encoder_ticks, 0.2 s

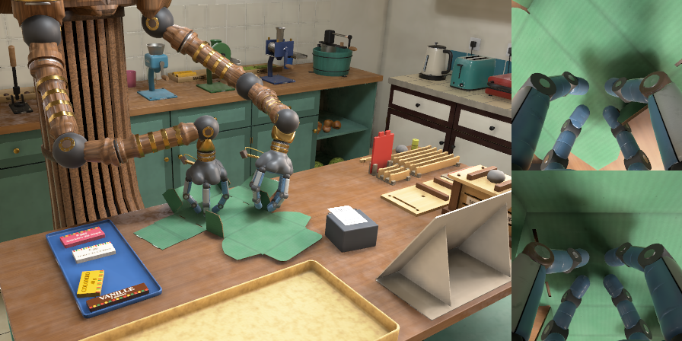R joints 26 45 -76 93 45 -102 11, 643 -26 21, 0 -1 -100, 70 71 -1, 34, tips 0 -27 179, 27 1 178, 1 26 178, -27 0 178. L joints 31 58 -76 71 73 -76 31, 801 88 51, 4 -39 -92, -100 3 -5, 36, tips 0 28 179, 28 0 179, 0 -28 178, -28 -2 179. Torso joints 368. Base. Camera 1764 -1063 807, -61 69 -39, 75 67 2
2348,2562,1181,3110,2555,883,2169,34,0,-27,179,27,1,178,1,26,178,-27,0,178,2406,2712,1179,2857,2882,1182,2402,36,0,28,179,28,0,179,0,-28,178,-28,-2,179,368,0,0,2048

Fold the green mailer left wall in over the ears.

2357,2552,1172,3106,2547,899,2161,37,0,-29,180,28,-1,179,1,27,179,-28,-1,179,2478,2679,1170,2983,2827,1210,2465,36,0,28,178,28,0,178,0,-28,178,-28,0,179,367,0,0,2048
